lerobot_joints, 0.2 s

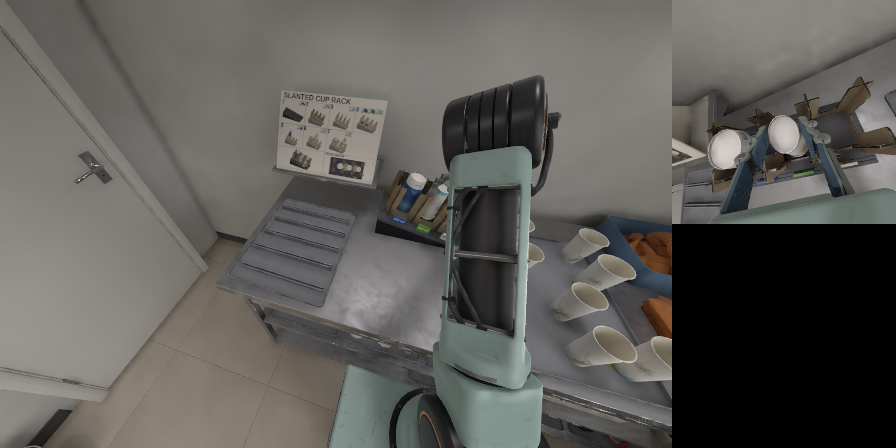R joints -18 43 -42 90 77 45 -57, 721 -25 1077, 56 24 -79, 0 -96 -29, 51. Torso joints 434. Base. Head 17 47. Camera -4 158 1570, 65 20 -73, 29 -96 0
{"j1.pos": -18.3, "j2.pos": 43.1, "j3.pos": -41.6, "j4.pos": 90.4, "j5.pos": 77.2, "j6.pos": 45.2, "j7.pos": -56.5, "grip.pos": 37, "t1.pos": 434.1, "forward.pos": 0.0, "left.pos": 0.0, "turn_left.pos": 0.0, "pan.pos": 17.0, "tilt.pos": 46.9}

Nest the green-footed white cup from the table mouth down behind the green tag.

{"j1.pos": -17.8, "j2.pos": 44.1, "j3.pos": -40.1, "j4.pos": 91.1, "j5.pos": 79.1, "j6.pos": 43.7, "j7.pos": -58.5, "grip.pos": 36, "t1.pos": 434.1, "forward.pos": 0.1, "left.pos": 0.0, "turn_left.pos": 0.0, "pan.pos": 17.0, "tilt.pos": 46.9}
